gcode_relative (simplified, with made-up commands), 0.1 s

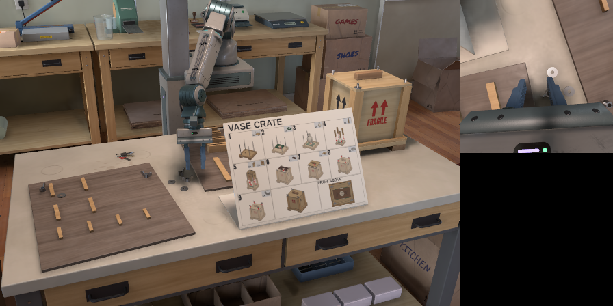R -246 -665 71, -8 -36 -93, -99 17 1, 36. Base. Camera -598 -1981 776, 30 85 -44, 94 -33 1

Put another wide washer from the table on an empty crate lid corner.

G91 G1 X-8.6 Y-0.5 Z-4.0 A-0.3 B0.1 C-0.8 S36.4
